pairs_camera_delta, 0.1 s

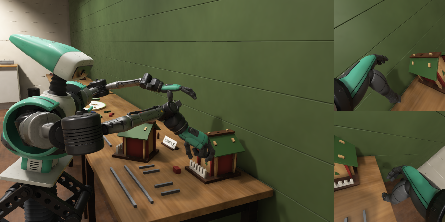R 117 167 1046, 8 86 51, 97 6 -25, 44, tips 15 17 124, 24 76 125, 7 77 125, -10 40 66, -21 39 60. L 84 -36 1429, 53 84 14, -85 50 20, 96, tips 15 18 120, 21 -111 122, 4 -111 123, -13 -112 119, -28 -109 99. Base. Camera 576, 2 -97 -23

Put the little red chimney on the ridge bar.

R: position x=-9 y=+8 z=+46 rotation rx=+3.4 ry=-8.2 rz=-1.7 grip=+1 thumb thumb_x=+0 thumb_y=+0 thumb_z=+0 index index_x=+0 index_y=+0 index_z=+1 middle middle_x=+0 middle_y=+0 middle_z=+0 ring ring_x=+0 ring_y=+0 ring_z=+0 little little_x=+0 little_y=+1 little_z=+0 | L: position x=+0 y=+0 z=+0 thumb thumb_x=+0 thumb_y=+1 thumb_z=+0 index index_x=+0 index_y=+0 index_z=+0 middle middle_x=+0 middle_y=+0 middle_z=+0 ring ring_x=+0 ring_y=+0 ring_z=+0 little little_x=+0 little_y=+0 little_z=+0 | base forward=+0 left=+0 turn_left=+0.0
